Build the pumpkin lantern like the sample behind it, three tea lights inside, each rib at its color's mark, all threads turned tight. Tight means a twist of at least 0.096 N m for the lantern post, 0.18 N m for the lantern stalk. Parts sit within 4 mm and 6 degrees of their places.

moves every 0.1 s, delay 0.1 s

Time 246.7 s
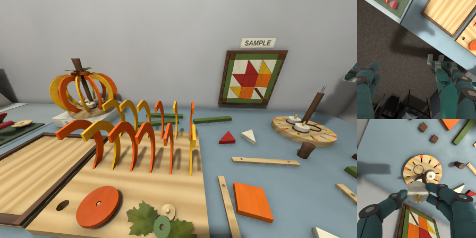C529 R626517335486598511429498430030t500477645i512524647m488524647e634445258 L394480232500600500591500542126t500575645i512426647m488426647e380439161 E475529

R491560505500471500500
R487555505500476500500
R487542504501484500500
R489530503501492500500
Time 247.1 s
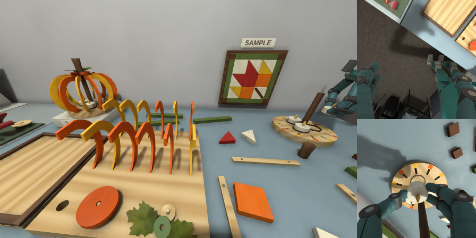C529 R622542340483598504463498407030t500477645i512524647m488524647e631447275 L397479231500600499590500544126t500575645i512426647m488426647e384439159 E475529

R494516502500497500500
hold
hold
hold
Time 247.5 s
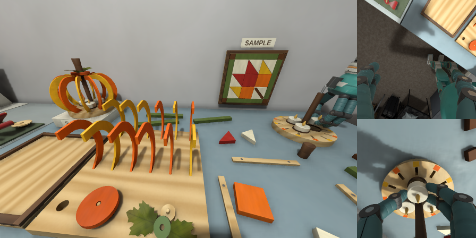C529 R620548341482598504467498405030t500477645i512524647m488524647e630447278 L397479230500600500590500544126t500575645i512426647m488426647e384439159 E475529

hold
R499505500500500499500
R497510499
R498510499
R499507500
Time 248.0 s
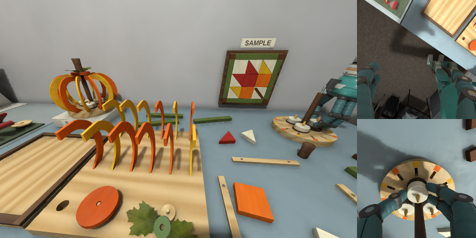C529 R619551338483599504466498406030t500477645i512524647m488524647e627448277 L394480232500600499591500542126t500575645i512426647m488426647e380439161 E475529

R500505501501500500500
R500503500
hold
R500501500
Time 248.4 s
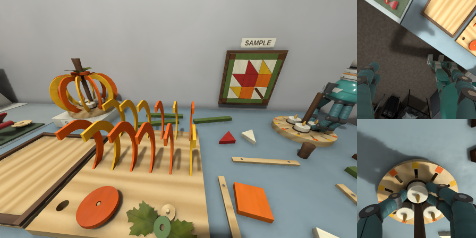C529 R620552341483598505467499405030t500477645i512524647m488524647e629448280 L397479230500600499590500544126t500575645i512426647m488426647e384439159 E475529

hold
hold
Rt500508498i500493498m500494498
R500500500t500503499i500498499m500498499
Rt500499500i500501500m500501500
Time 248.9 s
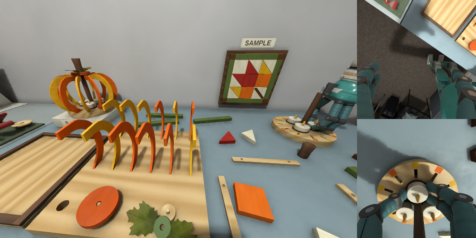C529 R619552338483599505466499406031t500476646i512525647m488524646e627449277 L394480232500600499591500542126t500575645i512426647m488426647e380439161 E475529

Rt500498500i500502500m500502500
Rt500497500i500503500m500503500
Rt500496500i500504500m500504500
R500498500t500491500i500508500m500508500
R501495500t500493500m500506500
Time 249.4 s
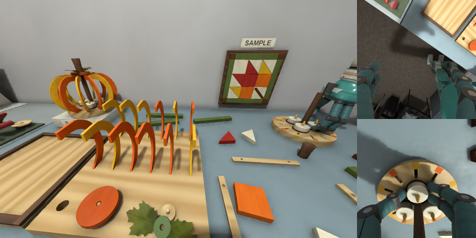C529 R620552341483599505467499405041t500471646i512529647m488529647e629448280 L397479231500600499590500544126t500575645i512426647m488426647e384439159 E475529

R501490500i500504500
R502486499
R505480498
R508475498
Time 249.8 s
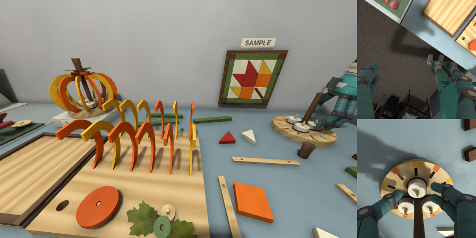C529 R621546340483598505467499405049t500466646i512533647m488533646e631447276 L397479231500600499590500544126t500575645i512426647m488426647e384439159 E475529

R510471497
R511469497
R511469497
R511471497
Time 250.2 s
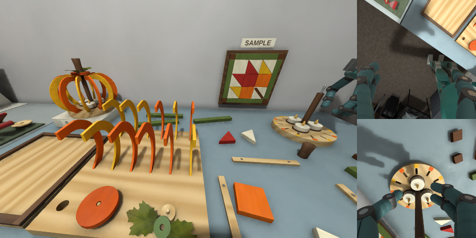C529 R625532339483598505468499405049t500466646i512533647m488533646e634445269 L397479230500600499590500544126t500575645i512426647m488426647e384439159 E475529

R507482498
hold
hold
hold
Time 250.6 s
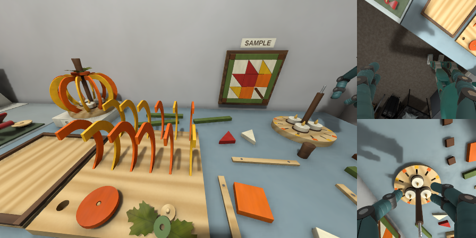C529 R627528336483598505466499406049t500466646i512533647m488533646e633445263 L394480232500600499591500542126t500575645i512426647m488426647e380439161 E475529

hold
R497487499499502500500t500504500i500496500m500496500
R491473499499505500500t500505500i500495500m500495500
R480462498500510499500t500505500i500495500
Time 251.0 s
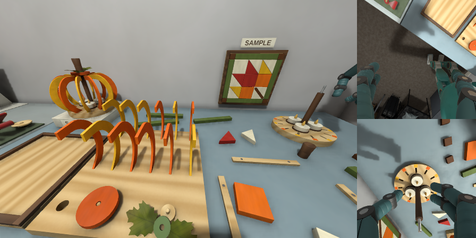C529 R625522338484599505464498407044t500469646i512531647m488530647e635444264 L397479231500600499590500544126t500575645i512426647m488426647e384439159 E475529

R469459496500515499500t500505500i500495500m500495500
R456465494499519499500t500505500i500495500m500495500
R446475493499521499500t500504500i500495500m500495500
R440487493499520498500t500506498i500495499m500496499
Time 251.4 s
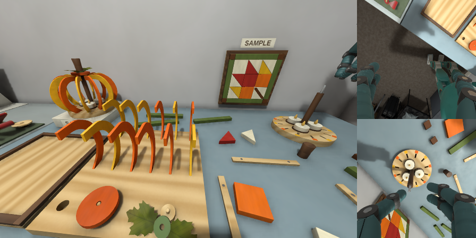C529 R607508333488599508440499420033t500474646i512525647m488525646e634442258 L394480232500600499591500542126t500575645i512426647m488426647e380439161 E475529

R438497493499519499500t500501500i500498500m500498500
R437503493498519500500
R437505492498519500500t500499501
R437504492499519500500
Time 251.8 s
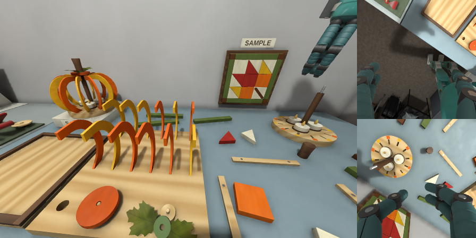C529 R580508330493599509420499440030t500476646i512523647m488523646e630442267 L394480232500600499591500542126t500575645i512426647m488426647e380439161 E475529

R437503492499519500500
R438504492499519500500
R437505492498519499500e467502544
R437505493498519500500e460499545
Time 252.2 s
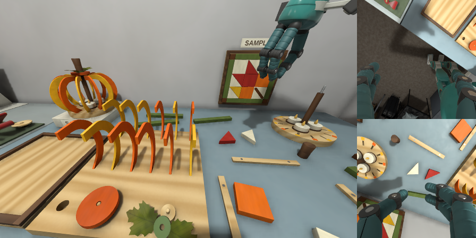C529 R553510327496600508407500464030t500476646i512523647m488523646e619443286 L394480232500600499591500542126t500575645i512426647m488426647e380439161 E475529

R437505493499519500500
R439505492499519500500
R439505492498519500500
R441507493498517500500
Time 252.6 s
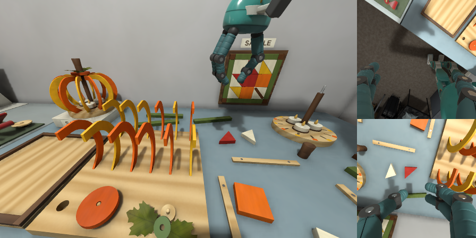C529 R527511325499600506401500490030t500476646i512523647m488523646e599444306 L397479231500600499590500544126t500575645i512426647m488426647e384439159 E475529

R447510493499515500500
R462514495500511501500e463505515
R479517497500507501500e479504508
R492512499
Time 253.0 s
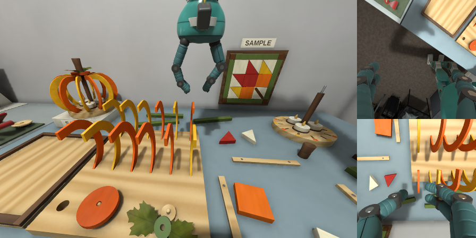C529 R510517323501600505400500507030t500476646i512523647m488523646e583446313 L397479230500600499590500544126t500575645i512426647m488426647e385439159 E475529

hold
hold
hold
R501510500500500501500t500505500i500496500m500496500
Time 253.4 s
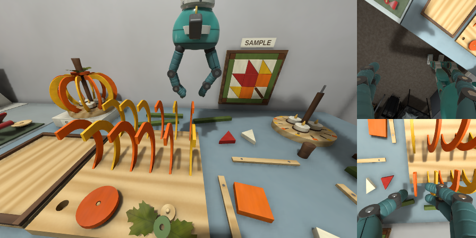C529 R509518323500600505400500507030t500476646i512523647m488523646e582446313 L397479230500600500590500544126t500575645i512426647m488426647e384439159 E475529

R502520499499500502500i500495500m500495500
R502521499t500505500i500495500
R501514500t500505500i500495500m500495500
R500507500t500505500i500495500m500495500
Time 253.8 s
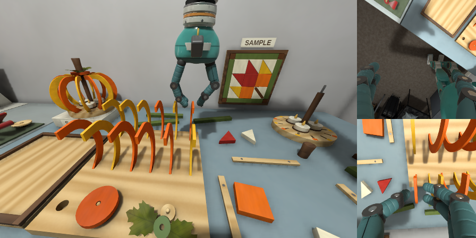C529 R510526322498600504400498507019t500482646i512518647m488518646e583450314 L397479231500600499590500544126t500575645i512426647m488426647e384439159 E475529

Rt500505500i500495500m500495500
Rt500505500i500495500m500495500
Rt500505500i500495500m500495500
Rt500505500i500495500m500495500
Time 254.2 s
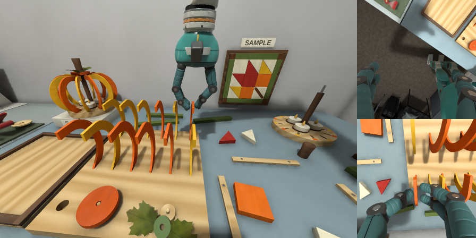C529 R509526322498600505400498509007t500488646i512512647m488512647e582451312 L394479232500600499591500542126t500575645i512426647m488426647e380439161 E475529

Rt500505500i500494500m500495500
Rt500505500i500494500m500495500
R500499500t500503499i500497499m500498499
R500495500t500509495i500493496m500494497
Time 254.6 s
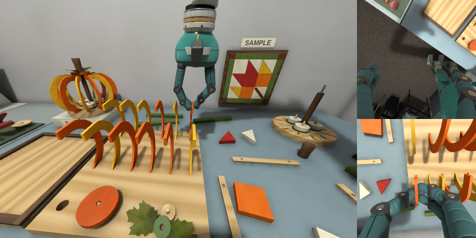C529 R509526322498600504400498509002t500490647i512509648m488509647e582451312 L394479232500600499591500542126t500575645i512426647m488426647e380439161 E475529

R500491500t500515491i500489494m500489494
R500485500t500517491i500488494m500487494
R500483500
R500488500i500488495
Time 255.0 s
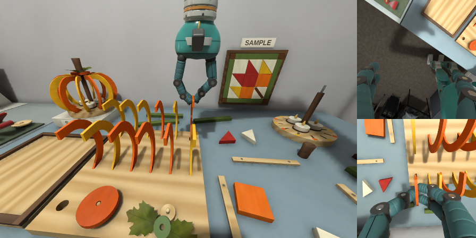C529 R510520322498600505400498507000t500492645i512508646m488509646e583448313 L397479230500600499590500544126t500575645i512426647m488426647e384439159 E475529

hold
hold
hold
R507489501500505500500
R517479501500511500500
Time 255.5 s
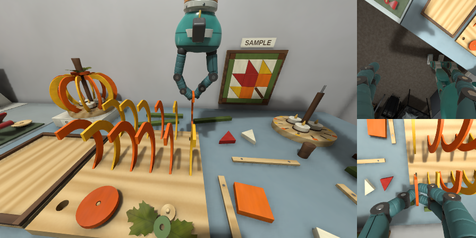C529 R510519322499600504400498508000t500492645i512508646m488509646e585447313 L397479231500600499590500544126t500575645i512426647m488426647e384439159 E475529

R535478502501520500500
R550484503500529500500e544488477
R559489504500535501500e549491471
R561493504500537500500e548494468
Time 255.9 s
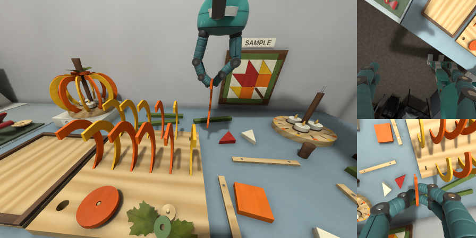C529 R526511323500600505410497543000t500492645i512508646m488509646e601442301 L394479232500600500591500542126t500575645i512426647m488426647e381439160 E475529

R562499503500537500500
R561498504501536500500
R562500504500537500500
R562500504500537500500
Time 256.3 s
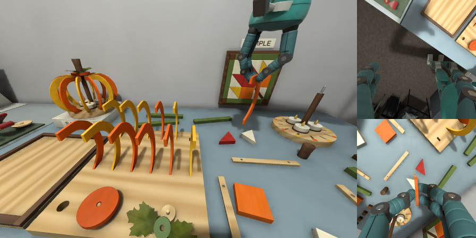C529 R552507325502600506446496584000t500492645i512508646m488508646e618440287 L393477232500600499590500543126t500575645i512426647m488426647e380436160 E475529

R561500504500536499500
R561500505501537499500
R561500505501537499500
R561501504500537500500
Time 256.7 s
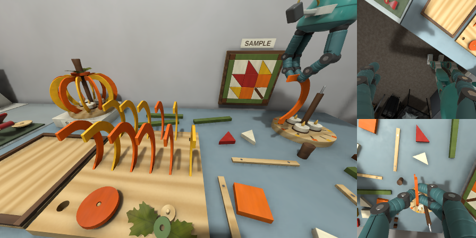C529 R578507327505600504500496600000t500492645i512508646m488508646e628440271 L393477232500600500590500543126t500575645i512426647m488426647e380436160 E475529

R561503504500536500500e512503474
R561506505501536499500
R557510505501535499500
R552514505500532499500
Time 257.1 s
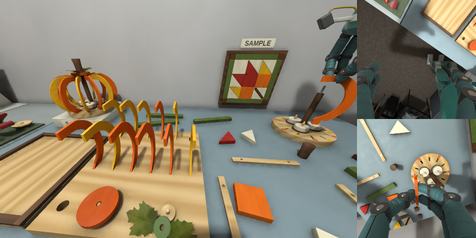C529 R607512327506600501553496585000t500492645i512508646m488509646e633443259 L394480232500600499591500542126t500575645i512426647m488426647e380439161 E475529

R536518505500523499500
R519519506501513499500
R508513504501506499500
hold
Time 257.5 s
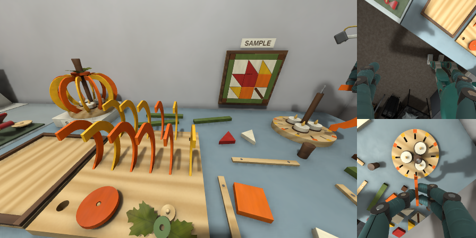C529 R621519332506600499575496566000t500492645i512508646m488509646e635443263 L397480231500600499590500544126t500575645i512426647m488426647e384439159 E475529

hold
hold
hold
hold
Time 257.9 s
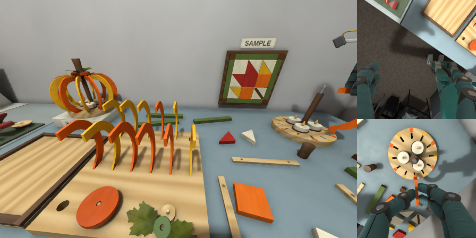C529 R620520329507600500576495564000t500492645i512508646m488509646e633443260 L394480232500600499591500542126t500575645i512426647m488426647e380439161 E475529

R499500500
hold
R499500500
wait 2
R500504500
R500509501
R500510501
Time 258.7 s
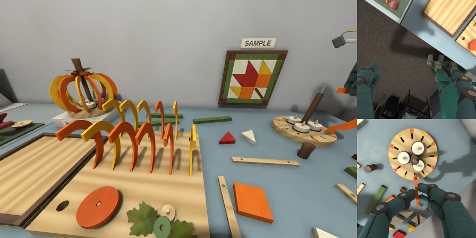C529 R621521332507600500575495566000t500492645i512508646m488508646e635443264 L397480230500600499590500544126t500575645i512426647m488426647e384439159 E475529

R500508501
R500505500
hold
hold
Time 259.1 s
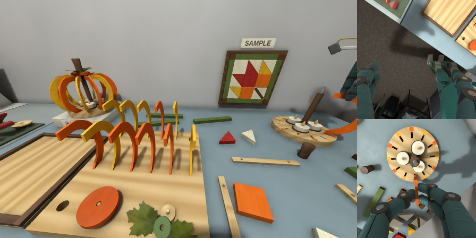C529 R621524332507600500575495566000t500492645i512508646m488509646e635443264 L397480230500600499590500544126t500575645i512426647m488426647e384439159 E475529

hold
R500503500
R500507500
R500508500
R500506500t500515493i500487494
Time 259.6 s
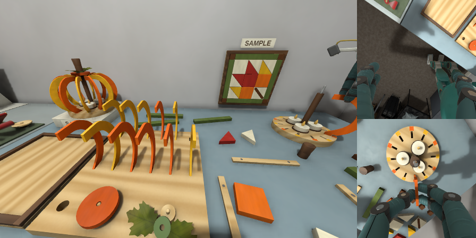C529 R621526332507600500575495566000t500492645i512508646m488509646e635443265 L397480231500600499590500544126t500575645i512426647m488426647e384439159 E475529

R500503500
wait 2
Rt500511495i500490496m500490496
R501499500t500504499i500497499m500497499
R501498500t500499500i500501500m500501500
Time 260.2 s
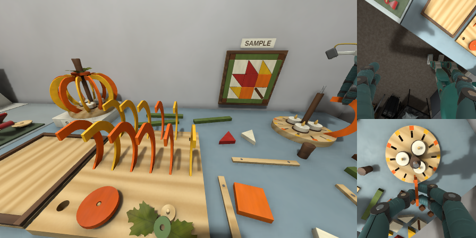C529 R620526330507600500576495564000t500491645i512508647m488509646e633443262 L394480232500600499591500542126t500575645i512426647m488426647e381439161 E475529

R501495501500499500500t500498500i500502500m500502500
R495485499500496500500t500497500i500503500m500503500
R486477495500492500500t500496500i500504500m500504500
R467480489499481501500t500490500i500509500m500509500
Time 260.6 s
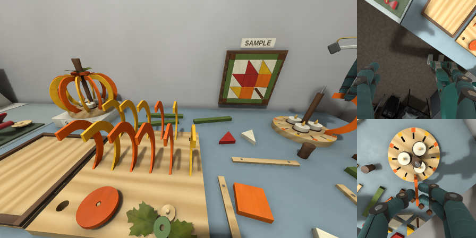C529 R618520332507600500571495570007t500488646i512512647m488512647e635442263 L397479230500600499590500544126t500575645i512426647m488426647e384439159 E475529

R450487483499471501500e502502496
R441493480499466500500
R437496479499463500500i500503500
R437498478499463501500
